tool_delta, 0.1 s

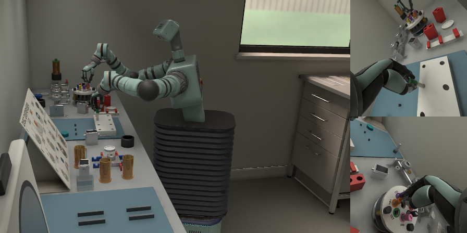R -467 567 2200, 0 100 0, -82 0 -58, 0, tips 14 34 104, 18 44 104, 3 44 104. L -350 621 1861, 0 100 0, 82 0 -57, 9, tips 12 -29 104, 20 -49 106, 5 -51 104. Base. Camera 713, 2 32 95, 100 -6 0

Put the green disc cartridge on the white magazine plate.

R493494496t500501499i500500500m500500500 L499500490500500500491t501492498i499505498m500503500 B500500500
